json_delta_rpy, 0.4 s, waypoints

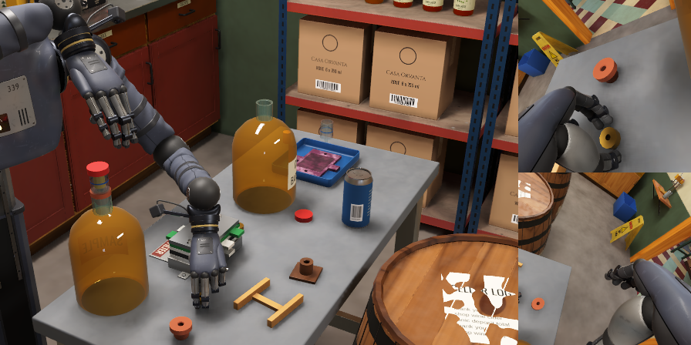R 494 34 459, 0 0 -100, 100 0 0, 96, tips 15 -12 123, 21 106 124, 4 106 125, -13 107 122, -28 104 102. L 521 192 18, 0 0 -100, -79 61 0, 36, tips 15 -22 125, 24 -72 126, 6 -72 126, -10 -40 66, -21 -39 60. Camera 1517 -562 987, -65 60 -47, 68 73 0

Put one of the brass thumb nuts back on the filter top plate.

{"right": {"position": {"x": -0.1, "y": -0.1, "z": 0.0}}, "left": {"position": {"x": 0.0, "y": 0.2, "z": -0.6}, "grip": 0.23, "thumb": {"thumb_x": 0.0, "thumb_y": -6.0, "thumb_z": 0.0}, "index": {"index_x": 0.0, "index_y": 6.0, "index_z": 0.0}, "middle": {"middle_x": 0.0, "middle_y": 11.0, "middle_z": 0.0}, "ring": {"ring_x": 0.0, "ring_y": -0.1, "ring_z": -0.1}, "little": {"little_x": 0.7, "little_y": 0.0, "little_z": -0.6}}}
